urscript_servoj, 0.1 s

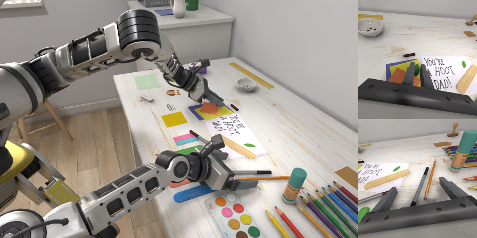R joints 67 -20 -76 45 -146 30 24, 574 285 20, 59 67 -45, 78 -62 9, 110. L joints 116 6 122 110 -41 -62 59, 446 557 46, 76 30 -58, 37 -93 0, 15. Torso joints 223. Camera 607 -163 488, -34 74 -58, 91 41 -1
servoj([1.1768, -0.3504, -1.3306, 0.7881, -2.5536, 0.5175, 0.4134]) # right
rq_move(0) # right
servoj([2.0265, 0.1040, 2.1368, 1.9284, -0.7222, -1.0781, 1.0353]) # left
rq_move(220) # left
set_torso([0.223])

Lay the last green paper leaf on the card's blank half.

servoj([1.1772, -0.3533, -1.3354, 0.7808, -2.5538, 0.5210, 0.4081]) # right
servoj([2.0360, 0.0078, 2.1876, 1.9275, -0.7161, -1.0399, 1.0590]) # left
rq_move(221) # left
